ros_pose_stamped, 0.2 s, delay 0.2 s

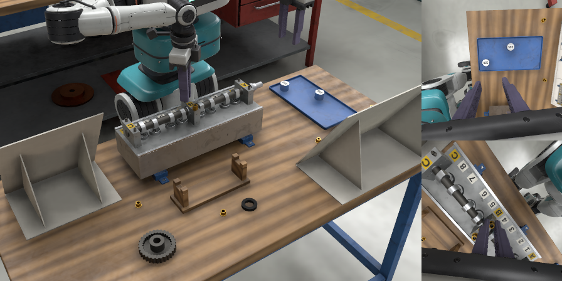R 307 -168 167, 0 0 -100, -62 79 0, 12. L 320 240 226, 0 0 -100, 100 1 0, 50. Base. Camera 1321 -900 995, -61 49 -62, 63 78 0
right_pose: {position: {x: 0.3075, y: -0.1681, z: 0.1674}, orientation: {x: -0.326, y: 0.945, z: 0.002, w: 0.001}}
right_gripper: {position: 0.0122}
left_pose: {position: {x: 0.3198, y: 0.2397, z: 0.2263}, orientation: {x: -0.703, y: -0.711, z: 0.000, w: 0.000}}
left_gripper: {position: 0.0496}
base: {forward: 0.0000, left: 0.0000, turn_left: 0.000}

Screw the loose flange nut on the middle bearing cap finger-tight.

right_pose: {position: {x: 0.3074, y: -0.1680, z: 0.1674}, orientation: {x: -0.256, y: 0.967, z: 0.000, w: 0.003}}
right_gripper: {position: 0.0001}
left_pose: {position: {x: 0.3199, y: 0.2396, z: 0.2263}, orientation: {x: -0.703, y: -0.711, z: 0.000, w: 0.000}}
base: {forward: -0.0001, left: 0.0000, turn_left: 0.001}
